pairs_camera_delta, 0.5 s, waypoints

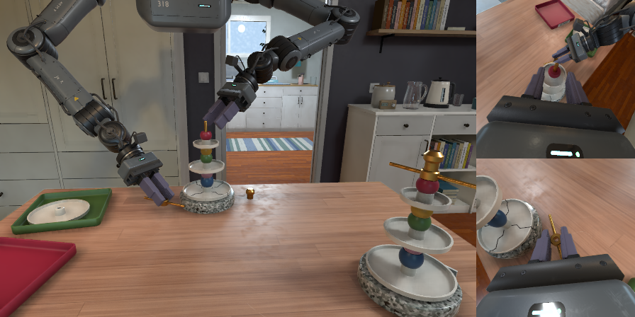R -186 97 721, 66 73 -17, -51 26 -82, 23. L -62 -98 750, -60 76 -27, -64 -24 73, 43. Base. Camera 1186, 1 -95 -30

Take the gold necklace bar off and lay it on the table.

R: position x=+0 y=+16 z=+4 grip=-11 | L: position x=-17 y=+18 z=-10 | base forward=+0 left=+0 turn_left=+0.0
